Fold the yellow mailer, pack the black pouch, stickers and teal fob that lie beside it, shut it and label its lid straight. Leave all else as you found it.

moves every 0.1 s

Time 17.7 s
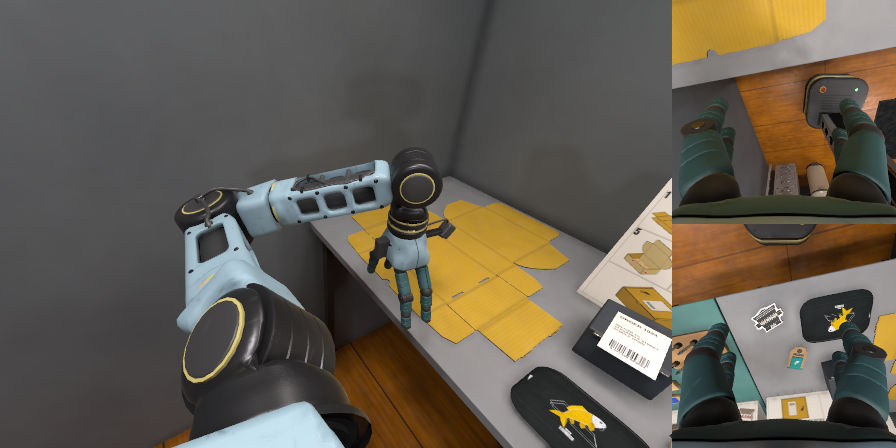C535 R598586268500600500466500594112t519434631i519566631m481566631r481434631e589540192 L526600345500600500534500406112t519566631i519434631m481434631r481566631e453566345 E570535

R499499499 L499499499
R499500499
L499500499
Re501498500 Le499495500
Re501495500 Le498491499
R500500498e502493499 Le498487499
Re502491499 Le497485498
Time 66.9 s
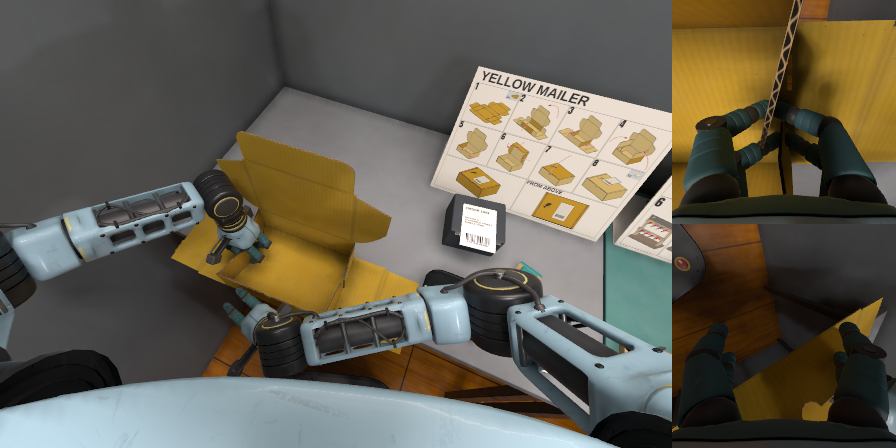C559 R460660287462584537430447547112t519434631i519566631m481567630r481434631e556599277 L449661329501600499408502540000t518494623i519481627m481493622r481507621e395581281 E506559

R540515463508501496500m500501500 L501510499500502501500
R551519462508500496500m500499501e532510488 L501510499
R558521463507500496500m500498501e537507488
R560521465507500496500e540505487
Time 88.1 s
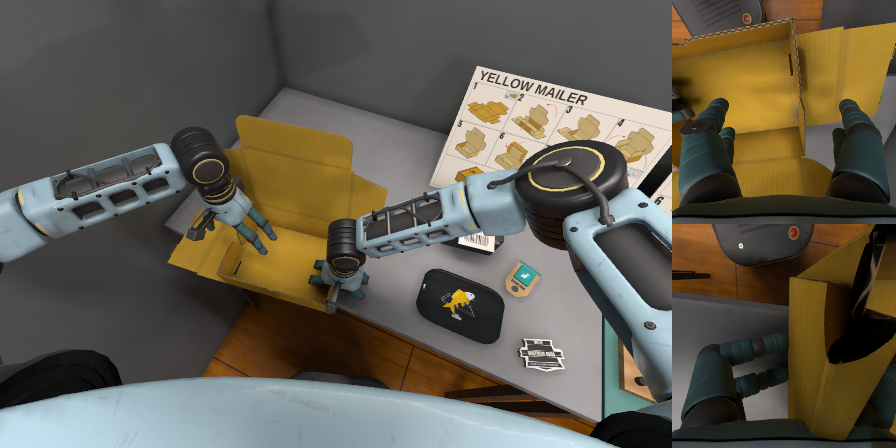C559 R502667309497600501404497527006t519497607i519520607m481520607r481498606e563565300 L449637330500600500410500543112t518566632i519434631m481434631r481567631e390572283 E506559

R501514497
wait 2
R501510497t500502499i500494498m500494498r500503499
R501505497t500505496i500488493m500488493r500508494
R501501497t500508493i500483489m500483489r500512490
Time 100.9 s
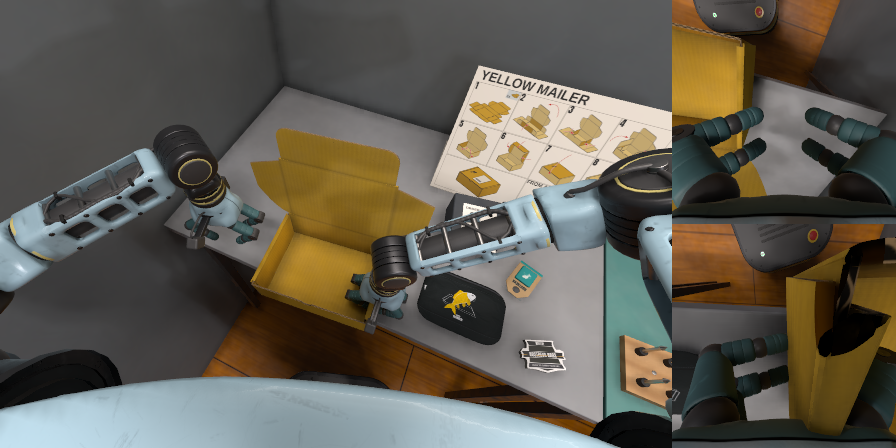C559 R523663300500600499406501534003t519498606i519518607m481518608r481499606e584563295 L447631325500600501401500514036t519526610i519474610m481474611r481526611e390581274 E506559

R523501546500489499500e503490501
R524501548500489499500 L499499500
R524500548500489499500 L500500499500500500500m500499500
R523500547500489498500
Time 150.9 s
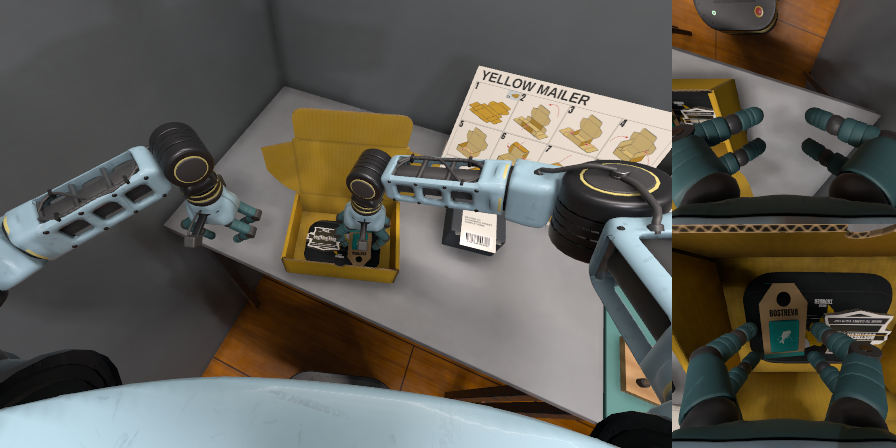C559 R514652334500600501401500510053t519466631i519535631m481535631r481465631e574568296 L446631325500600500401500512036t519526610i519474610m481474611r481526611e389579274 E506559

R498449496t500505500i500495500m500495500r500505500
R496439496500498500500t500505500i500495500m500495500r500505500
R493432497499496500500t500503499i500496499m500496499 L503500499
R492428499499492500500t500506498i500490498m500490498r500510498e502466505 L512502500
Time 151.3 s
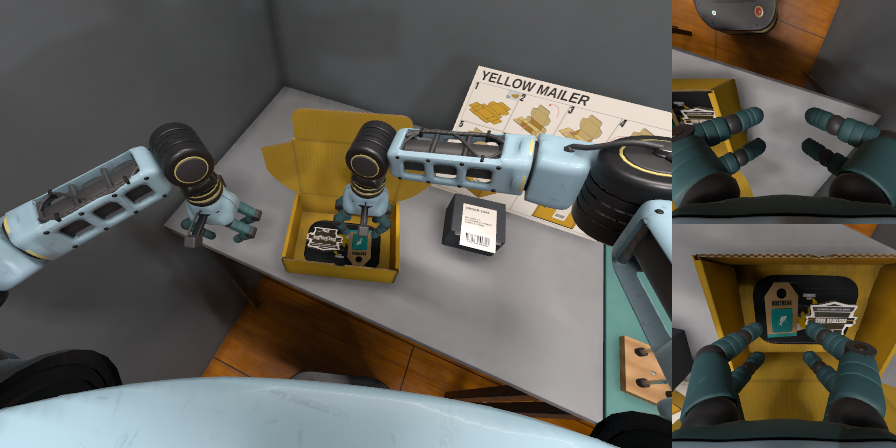C559 R513635333499600501400499509042t519471631i519530631m481530631r481470631e578560297 L446631325500600500401500512036t519526610i519474610m481474611r481526611e389579274 E506559

R491426502499489499500t500501500i500499500m500499500r500502500 L525505501
R490425504500486500500 L540509502500499500500
R490425505500485500500t500498501r500497501 L552513503
R490425506500484500500 L557517503500499497500
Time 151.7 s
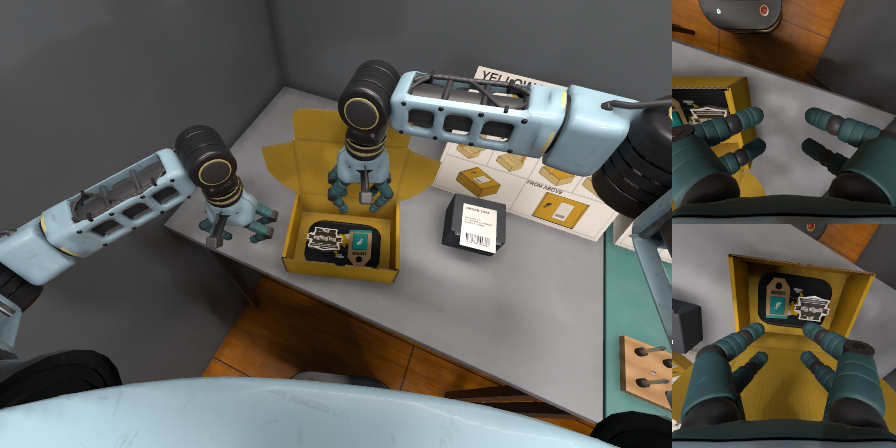C559 R510613335500600501400500496039t519472631i519528631m481528631r481473631e577550298 L456634326500600500401500512036t519526610i519474610m481474611r481526611e396585278 E506559

R491425506499484500500e487466502 L556520503500499495500
R491429508500481499500 L543526502500499493500
R491436510500476499500 L530531500500499492500
R493450513501469499500 L517536499
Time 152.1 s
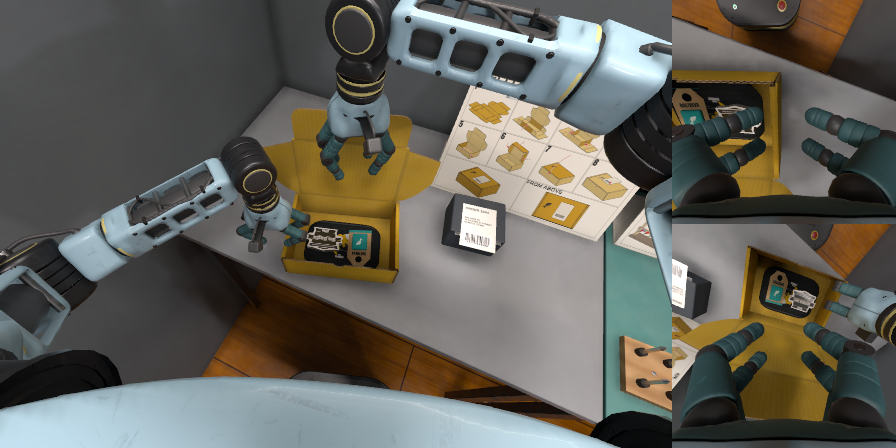C559 R507591337500600501403500477040t519472631i519528631m481528631r481472631e573540299 L470641327505600499401505511036t519526610i519474610m481474611r481526611e405591282 E506559

R496465516501463498500 L509537499
R499478519502459498500 L505536499
R501485521503457498500 L503532499
R502489521503456498500 L503522499
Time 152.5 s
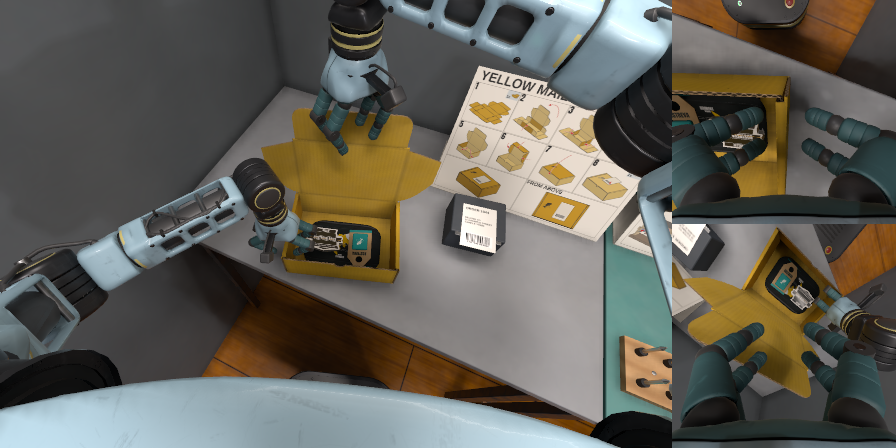C559 R506582343501600502419502441040t519472631i519528631m481528631r481472631e568536299 L473652327508600499401508510036t519526610i519474610m481474611r481526611e408595280 E506559

R502490521503456498500e488495500
R501491520503455498500e487494500 L501505498
R502491520503456498500
R502491520503457498500
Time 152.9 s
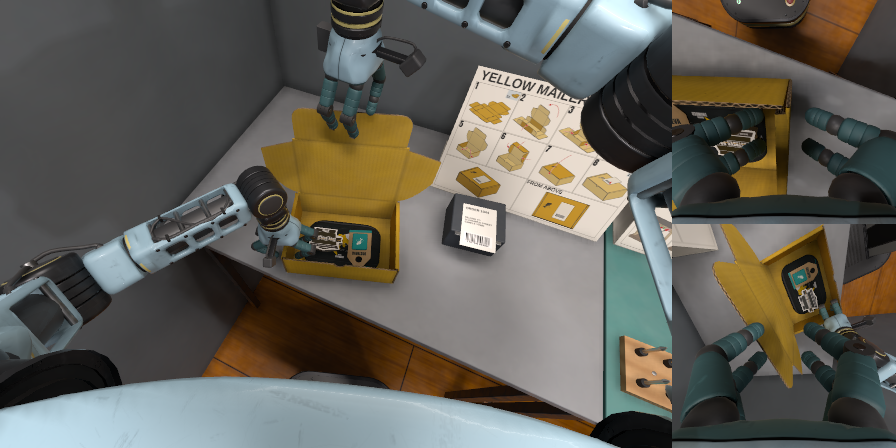C559 R506579349501600505450505414040t519472631i519528631m481528631r481472631e564535299 L473655327508600499401508510036t519526610i519474610m481474611r481526611e408595279 E506559

R502492518503461498500
R502494513502472499500
hold
R501498502501493500500
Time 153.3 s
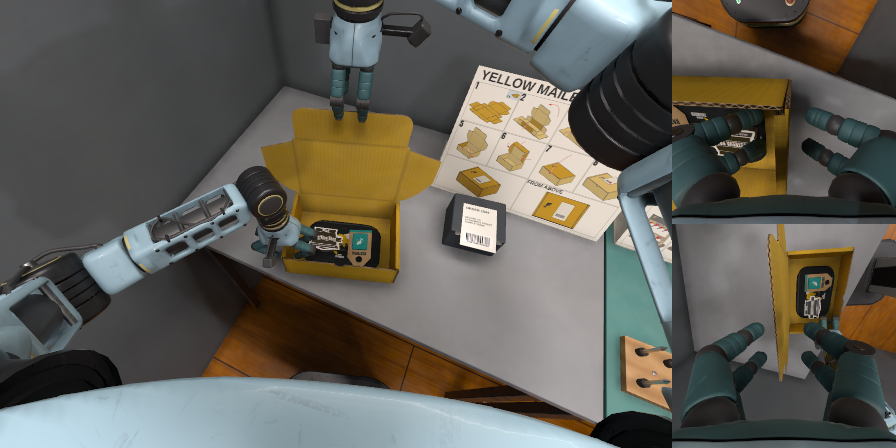C559 R506577355501600507487507401040t519472631i519528631m481528631r481472631e562534299 L473655327509600499401509510036t519526610i519474610m481474611r481526611e408595279 E506559

hold
hold
hold
R500511499501500500500t500505500i500495500m500495500r500505500 Lt500496499i500503499m500503499r500497499
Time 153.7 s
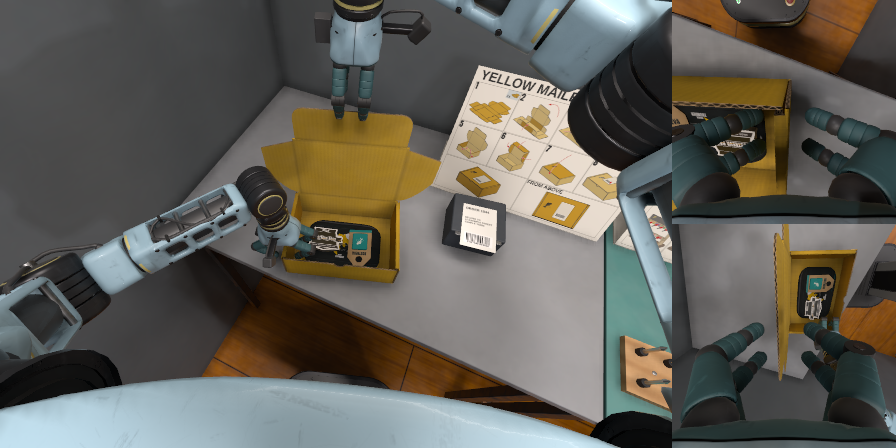C559 R506577355501600508490508401040t519472631i519528631m481528631r481472631e561534300 L473655327509600499401509510036t519526610i519474610m481474611r481526611e408595279 E506559

R500523500502500500500 L500500500r500497499
R500532500503500500500t500505500i500495500m500495500r500505500 Lm500503499r500497499
R500534501503500500500t500505500i500495500m500495500r500505500 L500500500t500494500i500503499m500503499r500498499
R501525500t500505500i500495500m500495500r500505500 Lt500495500i500506499m500506499r500494499
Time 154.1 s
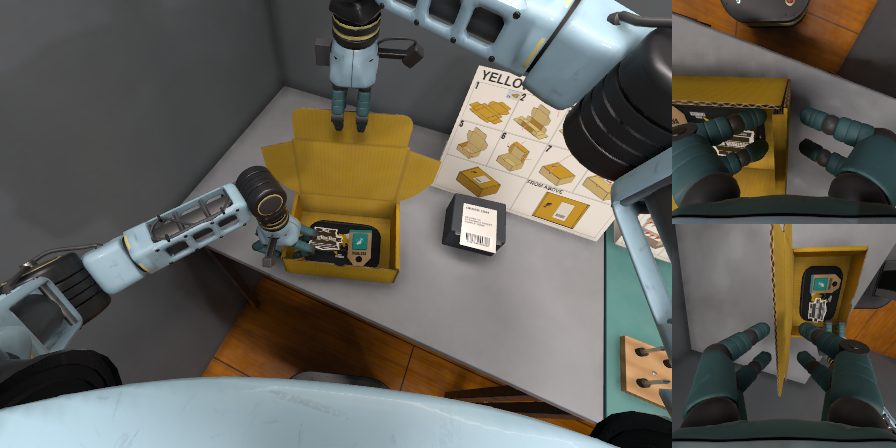C559 R506586356501599511490511401027t519479631i519522631m481522631r481478631e563538300 L473655327509600499401509510026t519520610i519477609m481477609r481523610e408595279 E506559

R500515499t500505500i500495500m500495500r500505500 Lt500495499r500494499
R501505499501500500500t500505500i500495500m500495500r500505500 Lt500495500i500505500m500505500
R501501498502500500500t500505500i500495500m500495500r500505500 Lt500495500i500505500m500505500r500495500
R501500496509500499500t500505500i500495500m500495500r500505500e512495498 Lt500495500i500505500m500505500r500495500
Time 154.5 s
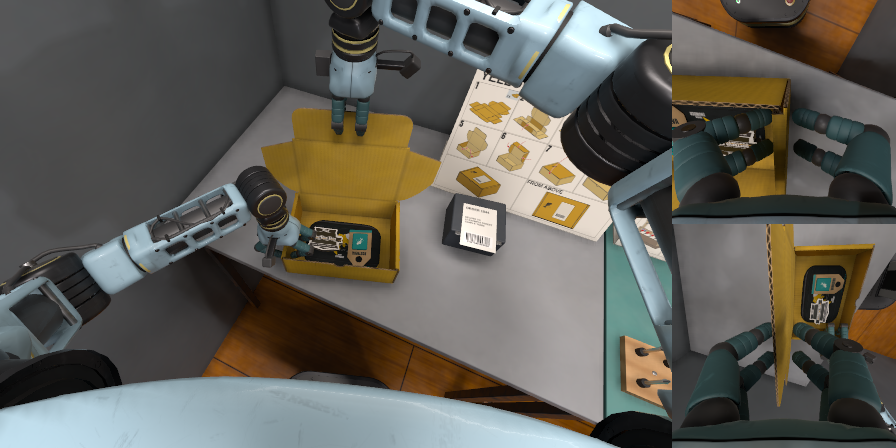C559 R506588356501599512490512401016t519485631i519516631m481517631r481484631e564540300 L473655327509600500401509510014t519514609i519484609m481483609r481517609e408595279 E506559

R500500493517500498500t500505500i500495500m500495500r500505500 Lt500495500i500505500m500505500r500495500
R500501490524500497500t500505500i500495500m500495500r500505500 Lt500495500i500505500m500505500r500495500
R500501488527500497500t500506500i500495500m500495500r500505500 Lt500495500i500505500m500505500r500495500
R500502487528499497500t500506500i500495500m500495500r500505500 Lt500500499i500499500m500500499r500495500
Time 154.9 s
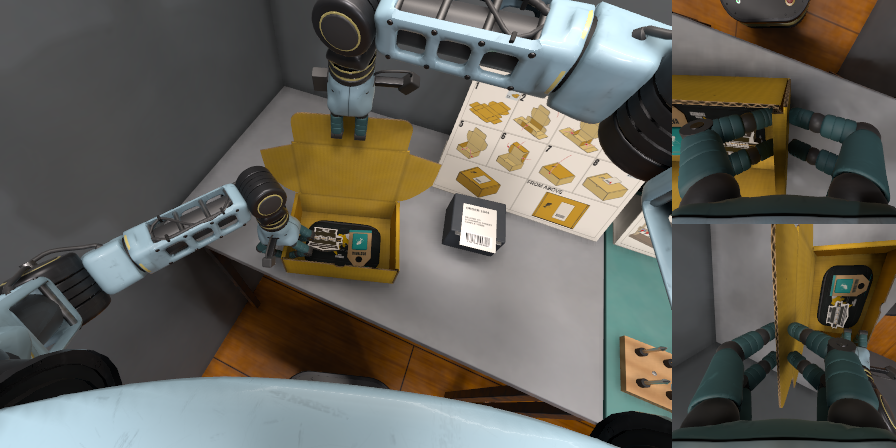C559 R506589355504595532490532406006t519490631i519512631m481512631r481488631e570538299 L473656327509600499401509510006t519510610i519488610m481487610r481512609e408595279 E506559

R499502488528499498500t500506500i500495500m500495500r500505500 Lt500501499i500499499m500499499r500495500
R499502488528499498500t500501500i500495500m500494500r500505500 Lt500497498i500505497m500504497r500497498
R499503489529500498500t500506497i500494497m500494497r500506497 Lt500492495i500512492m500512493r500492493
R499504489529500497500t500515492i500481490m500481490r500519490 Lt500488492i500517487m500518487r500486487
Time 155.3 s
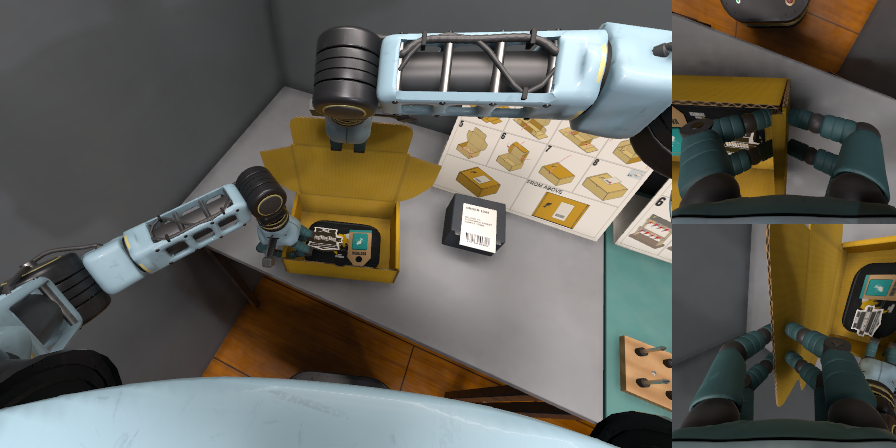C559 R505589352506579562492562422001t519492632i519509631m481509632r481491632e575536298 L473656327509600499401509510004t519509609i519489609m481489609r481509609e408595280 E506559

R499505489529500497500t500524486i500471480m500470480r500531479 Lt500488491i500517486m500517486r500484486
R499506488529500497500t500525484i500467477m500467477r500534476 Lt500489491
R500507488529500497500r500533477 Lr500485487
R500509487530500497500t500524485i500469479m500469478e482504504
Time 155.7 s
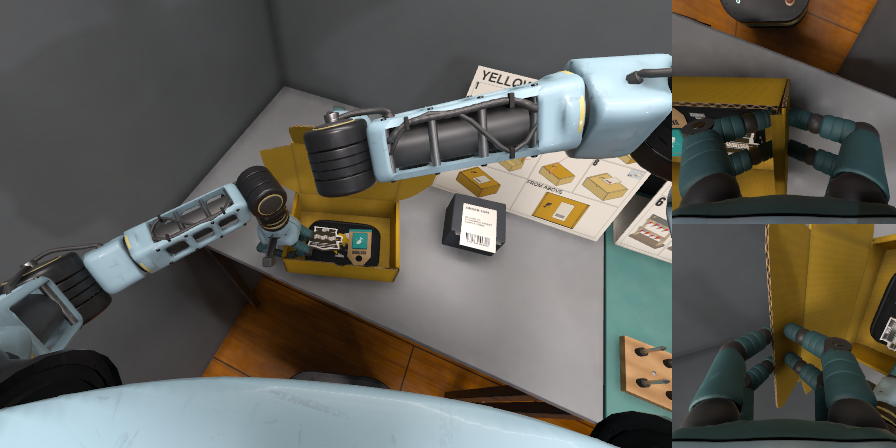C559 R505590349508557582495582443000t519493631i519507630m481507630r481493631e574536298 L473656327508600499401508510003t519508608i519489609m481489608r481509608e408595280 E506559

R499510486530500497500m500469479e478510506
R499513485530501497500e471514506
R499516485530501497500
R499521485529501497500
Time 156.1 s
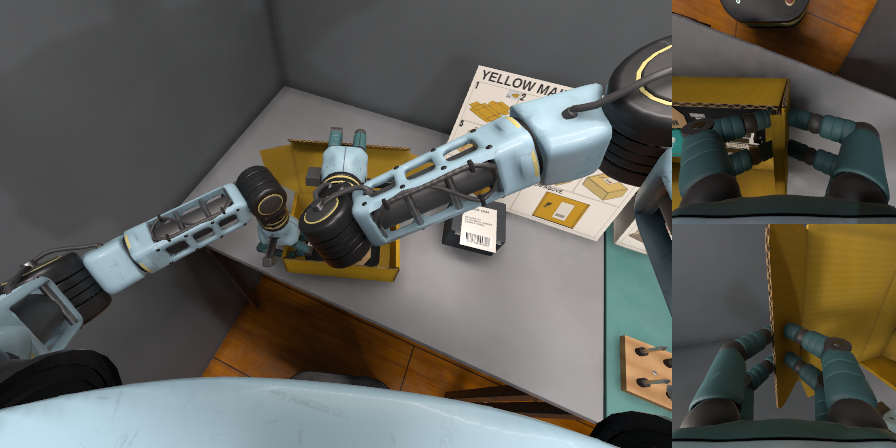C559 R505593345509529595497596471000t519493631i519507630m481507630r481493631e567539300 L473655327508600499401508510003t519508608i519489609m481489608r481509608e409595280 E506559

R500523486526500498500
R500518489518500498500
R501512493511500499500
R501505497
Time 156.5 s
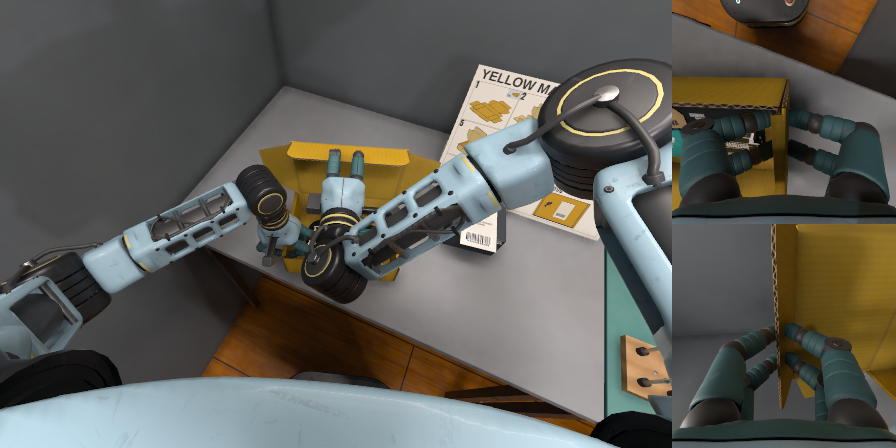C559 R504598342509510599499600490000t519494630i519507630m481507630r481494630e559545301 L473655327508600499401508510003t519508608i519489609m481489608r481509608e408595280 E506559

hold
R502501500500501500500
hold
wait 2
R501509498496501500500t500512494i500483491m500483491r500517490
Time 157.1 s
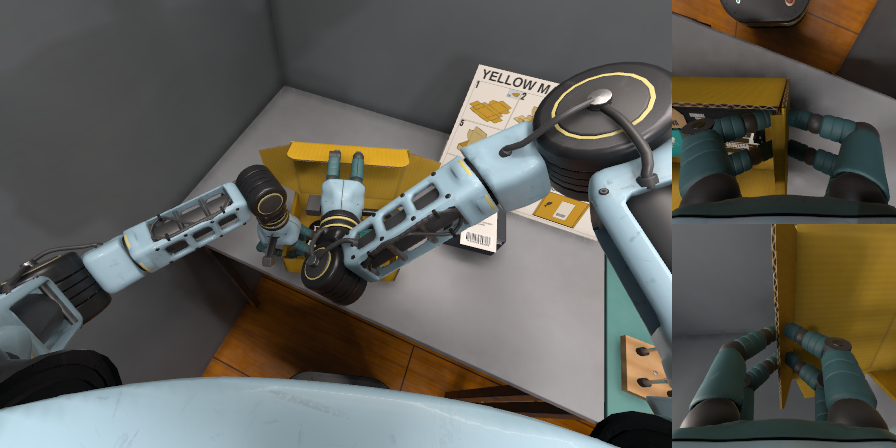C559 R504598342509509599499600491000t519494630i519507630m481507630r481494630e558546301 L473655327508600499401508510003t519508608i519489609m481489608r481509608e409595280 E506559

R501516497491501501500t500499500i500499500m500499500r500499500
R501521496486501501500t500498500i500502500m500502500r500498500
R501522496482500502500t500496500i500504500m500504500r500496500
R501522497480500502500t500492500i500510500m500510500r500492500
